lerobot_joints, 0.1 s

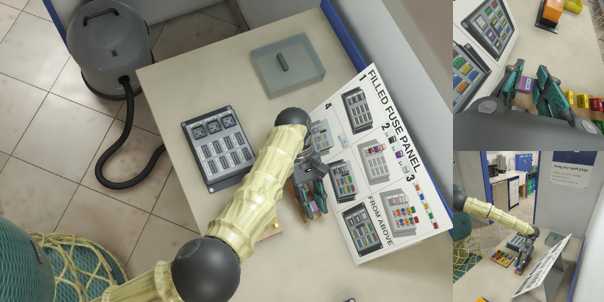R joints 122 7 34 77 107 95 141, 859 -210 66, -7 -76 -65, -100 9 0, 27. Torso joints 535. Camera 495 -358 1297, 18 29 -94, 88 -47 2
{"j1.pos": 121.9, "j2.pos": 7.5, "j3.pos": 33.7, "j4.pos": 77.4, "j5.pos": 106.6, "j6.pos": 94.9, "j7.pos": 141.2, "grip.pos": 24, "t1.pos": 535.3}

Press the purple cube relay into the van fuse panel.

{"j1.pos": 123.7, "j2.pos": 7.5, "j3.pos": 34.2, "j4.pos": 77.2, "j5.pos": 107.2, "j6.pos": 96.2, "j7.pos": 139.9, "grip.pos": 1, "t1.pos": 535.5}
